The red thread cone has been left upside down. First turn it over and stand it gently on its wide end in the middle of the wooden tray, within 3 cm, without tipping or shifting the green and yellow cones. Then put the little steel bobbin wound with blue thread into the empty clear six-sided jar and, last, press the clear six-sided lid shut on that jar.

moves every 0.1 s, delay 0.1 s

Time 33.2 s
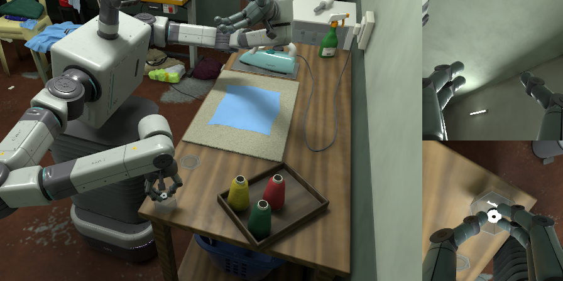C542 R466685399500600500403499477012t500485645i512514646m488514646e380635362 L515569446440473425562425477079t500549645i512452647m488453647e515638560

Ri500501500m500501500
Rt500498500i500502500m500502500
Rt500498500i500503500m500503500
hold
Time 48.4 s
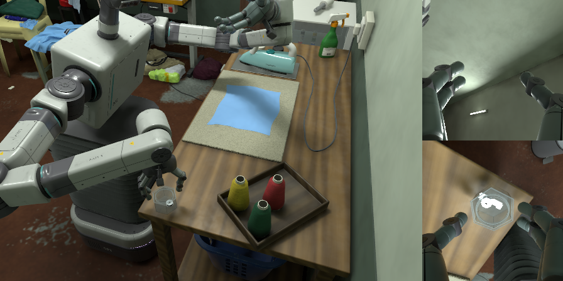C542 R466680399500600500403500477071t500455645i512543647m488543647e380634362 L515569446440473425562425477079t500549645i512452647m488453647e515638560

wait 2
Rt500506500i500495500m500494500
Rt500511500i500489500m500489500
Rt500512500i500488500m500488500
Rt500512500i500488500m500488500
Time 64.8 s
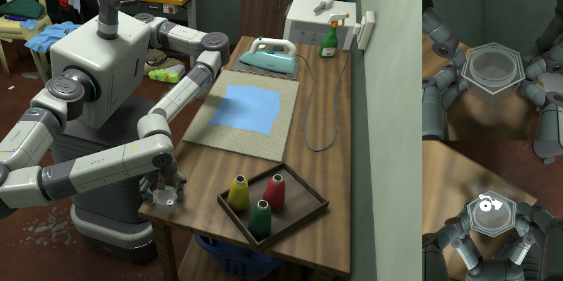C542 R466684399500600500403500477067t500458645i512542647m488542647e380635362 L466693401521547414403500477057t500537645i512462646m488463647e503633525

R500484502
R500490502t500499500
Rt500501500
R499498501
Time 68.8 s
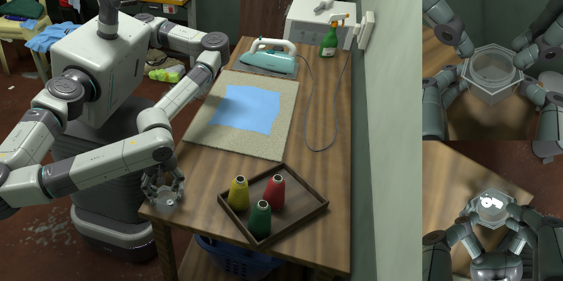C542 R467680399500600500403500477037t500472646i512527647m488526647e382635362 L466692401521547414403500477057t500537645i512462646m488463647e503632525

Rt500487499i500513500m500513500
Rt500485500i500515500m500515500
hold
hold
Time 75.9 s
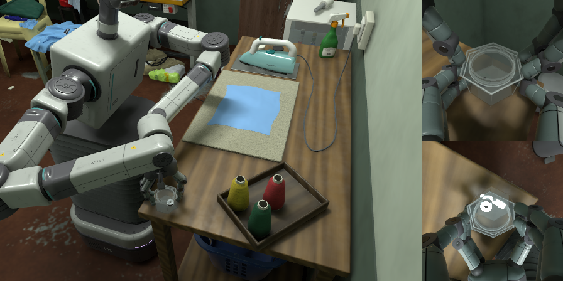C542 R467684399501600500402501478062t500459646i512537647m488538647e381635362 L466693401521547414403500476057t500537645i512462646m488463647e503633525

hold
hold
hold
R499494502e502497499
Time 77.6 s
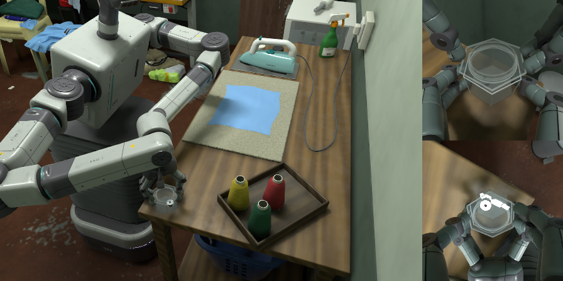C542 R466683399500600500403500477060t500459645i512536647m488536646e380634362 L466693401521547414403500477057t500537645i512462646m488463647e503633525

hold
hold
hold
Rt500504500i500497500m500497500
Rt500499500i500500501m500499500
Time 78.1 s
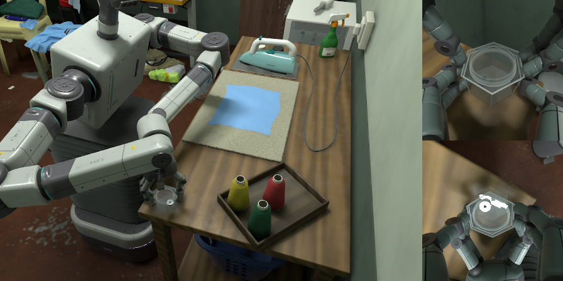C542 R466684399500600500403500477061t500459645i512536647m488536646e380634362 L466693401521547414403500477057t500537645i512462646m488463647e503633525

Ri500501500m500501500
Rt500498500i500501500m500502500
Rt500498500i500502499m500502500
Rt500497500i500502500m500502500
hold
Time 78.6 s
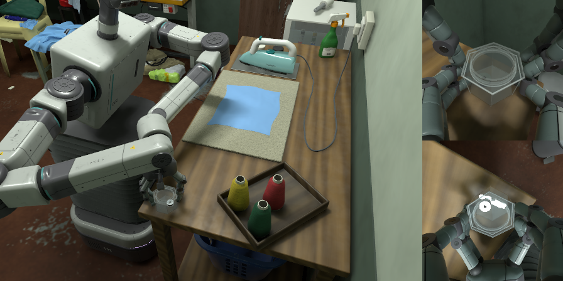C542 R466684399500600500403500477064t500457645i512538647m488538647e380634362 L466693401521547414403500477057t500537645i512462646m488463647e503633525

Rt500497500
R500495501t500497500m500501500
R501487502
R502485503i500501500m500501500 Li500508500
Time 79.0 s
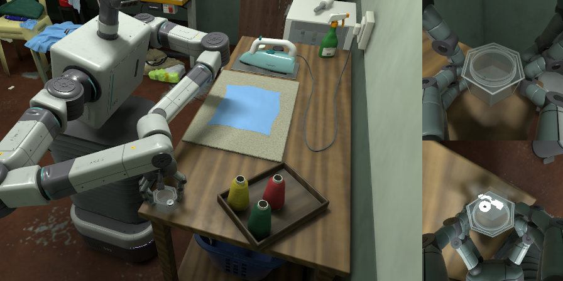C542 R466683399500600500403500477067t500455645i512539647m488539647e380634362 L466693401521547414403500477057t500537645i512462646m488463647e503633525

R501490503t500502500i500503500m500502500
Rt500503500
Ri500502500
Rm500501500
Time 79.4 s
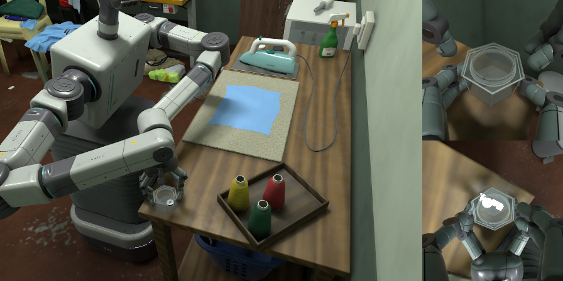C542 R467680399500600500403500477068t500456645i512542647m488541647e382634362 L466693401521547414403500477057t500537645i512462647m488463647e503633525

Rt500505500i500494500m500494500
Rt500511500i500488500m500488500
Rt500512500i500488500m500488500
Rt500512500i500488500m500488500
Rt500503500i500497500m500498500
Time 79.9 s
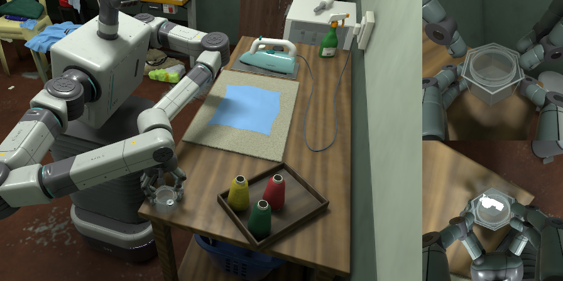C542 R467680399500600500403500477048t500467645i512531647m488531647e382634362 L466693401521547414403500477057t500537645i512462647m488463647e503633525

Rt500511498i500491498m500491498
Rt500503500i500497500m500497500
Rt500507499i500494499m500494499
Rt500513496i500488497m500489497
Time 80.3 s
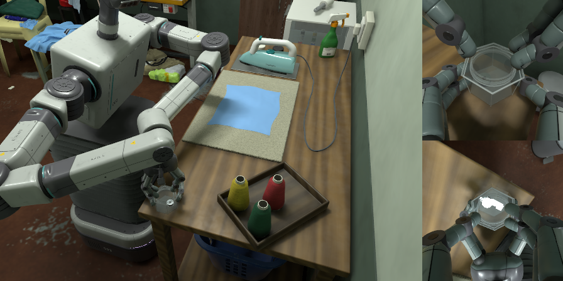C542 R467680399500600500403500477033t500475645i512524646m488524646e382634362 L466693401521547414403500477057t500537645i512462647m488463647e503633525

Rt500499501i500501501m500501501
R499501501i500504501
R499505501
R499508501
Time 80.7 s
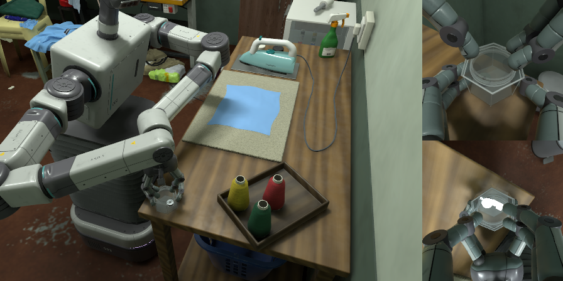C542 R467681399500600500403500477030t500476645i512523646m488523647e382634362 L466693401521547414403500477057t500537645i512462647m488463647e503633525

R499510501
R499512501m500501500
R499515501
R499516501
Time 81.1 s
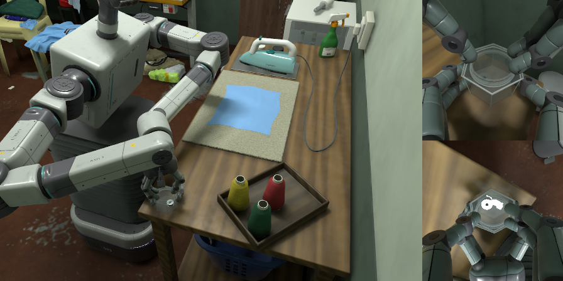C542 R467682399501600500403501478033t500474645i512524646m488524646e381634362 L466693401521547414403500477057t500537645i512462647m488463647e503633525

Rm500502501
Rt500501500i500500501m500500501
Rt500505499i500497500m500497500
Rt500509498i500494500m500494500
R499512501t500508499i500495500m500495500
R499505501t500504500i500497501m500498501
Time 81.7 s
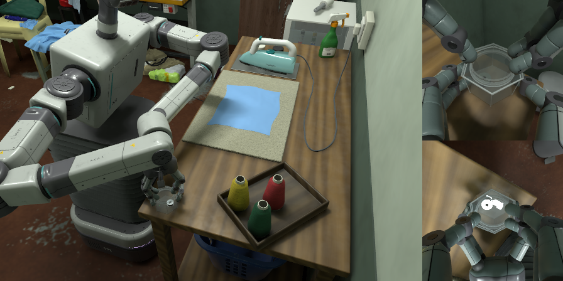C542 R467682399501600500403501478033t500474644i512525645m488524645e381635362 L466693401521547414403500477057t500537645i512462647m488463647e503633525

R499499501t500499501i500501501m500501501
R498492501t500497501i500502501m500502501
R498490501t500496501m500503501
R499491502m500502501
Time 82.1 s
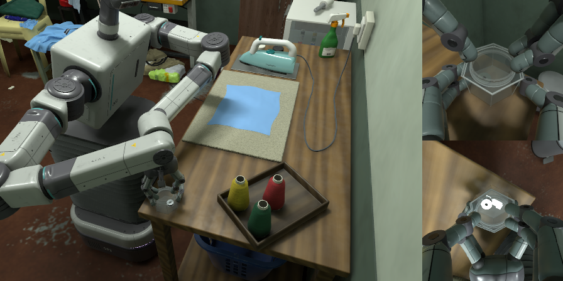C542 R467681399500600500403500477034t500474645i512525646m488525646e381635362 L466693400521547414403500477057t500537645i512462647m488463647e503633525

Rt500499500
hold
hold
R499499501t500494500i500506500m500506500 Lt500492499i500504500m500509499
Rt500489500i500512500m500511500 Lt500500501i500501500m500501500
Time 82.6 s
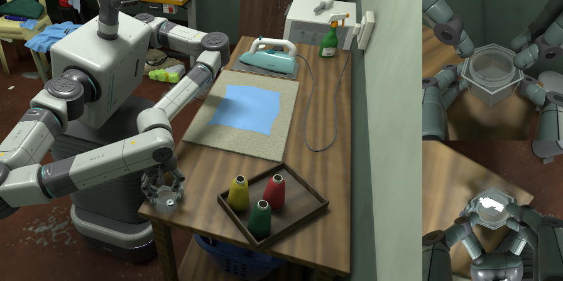C542 R467680399500600500403500477037t500472645i512526646m488527647e381634362 L466692401521547414403500477057t500537645i512462647m488463647e503633525

Lt500501500i500499500m500499500
Rt500493500 Lt500501500i500498500m500498500
Lt500501499i500497500m500498500
Lt500502500i500497500m500497500
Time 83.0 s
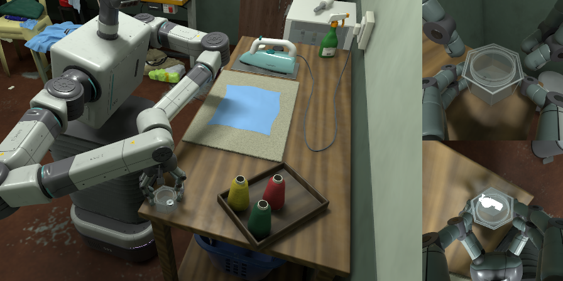C542 R467680399500600500403500477059t500462645i512537646m488537647e381634362 L466692401521547414403500477061t500539646i512460647m488461647e503633525

Lt500509500i500492500m500492500
Lt500511500i500491500m500491500
Li500493500
Lt500504500
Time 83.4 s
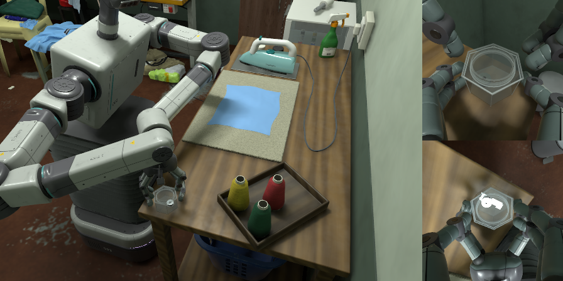C542 R467680399500600500403500477060t500461645i512538646m488537647e381634362 L466692401521547414403500477078t500548646i512453647m488453647e503633525

hold
hold
R499493501 L498498507
R499483501 L495496518e505495509
R500471501 L493491530
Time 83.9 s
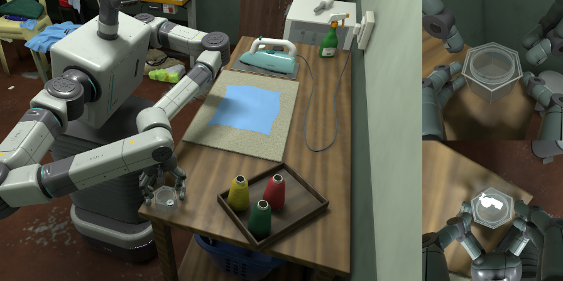C542 R467678399500600500403500477060t500461645i512538646m488538647e381634362 L466692402520547414403500477082t500550646i512451647m488451647e503633526

R500463502 L491486539
R500460502 L491478541
R500459501 L491469539
R499462501 L492465534e508475523
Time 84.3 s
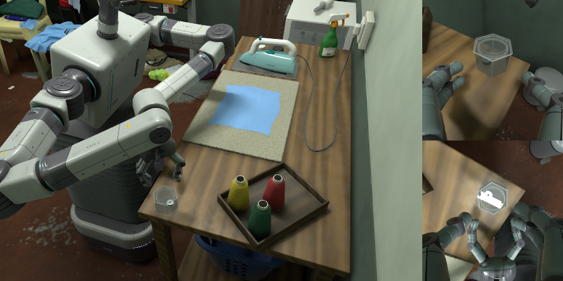C542 R467664399500600500403500477060t500461645i512538646m488538647e384633362 L462686417521547414403500477082t500550646i512451647m488451647e508629534

R499467501 L492469528
R499476501 L495478520
L497489510
hold
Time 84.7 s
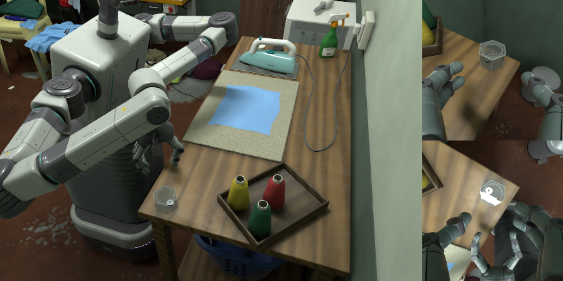C542 R467652399500600500403500477060t500461645i512538646m488538647e389632362 L460675427521547414403500477082t500550646i512451647m488451647e510620542

hold
hold
hold
hold
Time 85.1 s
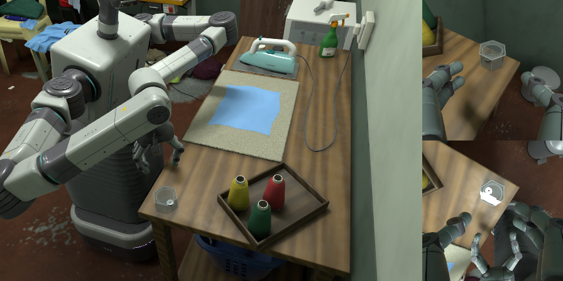C542 R467653399500600500403500477060t500461645i512538646m488538647e390632362 L460675427521547414403500477082t500550646i512451647m488451647e510620543

hold
hold
hold
hold
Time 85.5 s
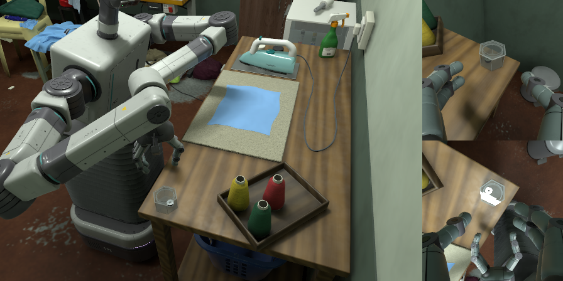C542 R467652399500600500403500477060t500461645i512538646m488538647e390632362 L460675427521547414403500477082t500550646i512451647m488451647e510620543

hold
hold
hold
hold
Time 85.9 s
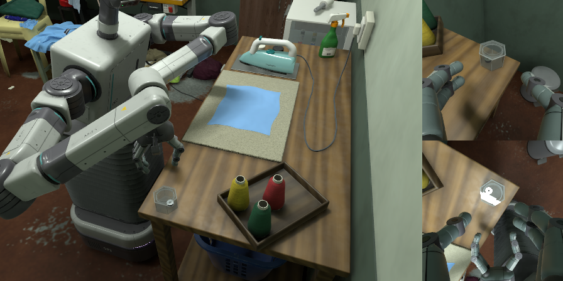C542 R467653399500600500403500477060t500461645i512538646m488538647e390632362 L460675427521547414403500477082t500550646i512451647m488451647e510620543

done
